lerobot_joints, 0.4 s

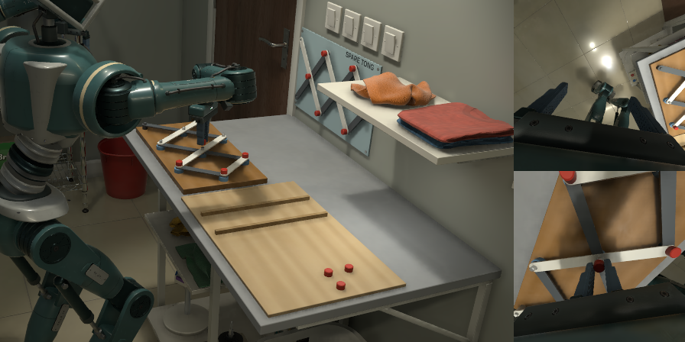R joints 96 31 -104 97 94 -78 134, 469 -113 73, 0 0 -100, -94 -35 0, 19. L joints 124 81 -97 120 -72 110 -113, 331 358 253, 0 0 -100, 42 -91 0, 110. Torso joints 322. Base. Camera -916 -1443 862, 71 57 -42, 65 -76 7
{"right_j1.pos": 95.9, "right_j2.pos": 30.9, "right_j3.pos": -104.2, "right_j4.pos": 96.6, "right_j5.pos": 93.8, "right_j6.pos": -78.1, "right_j7.pos": 134.3, "right_grip.pos": 17, "left_j1.pos": 123.5, "left_j2.pos": 80.7, "left_j3.pos": -96.9, "left_j4.pos": 119.8, "left_j5.pos": -71.7, "left_j6.pos": 109.8, "left_j7.pos": -112.9, "left_grip.pos": 100, "t1.pos": 322.2, "forward.pos": 0.0, "left.pos": 0.0, "turn_left.pos": 0.0}

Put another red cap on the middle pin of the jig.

{"right_j1.pos": 93.9, "right_j2.pos": 30.5, "right_j3.pos": -105.0, "right_j4.pos": 95.9, "right_j5.pos": 92.2, "right_j6.pos": -76.6, "right_j7.pos": 134.2, "right_grip.pos": 0, "left_j1.pos": 123.4, "left_j2.pos": 80.5, "left_j3.pos": -96.9, "left_j4.pos": 119.6, "left_j5.pos": -71.8, "left_j6.pos": 109.7, "left_j7.pos": -113.0, "left_grip.pos": 100, "t1.pos": 322.1, "forward.pos": -0.1, "left.pos": 0.0, "turn_left.pos": 0.0}
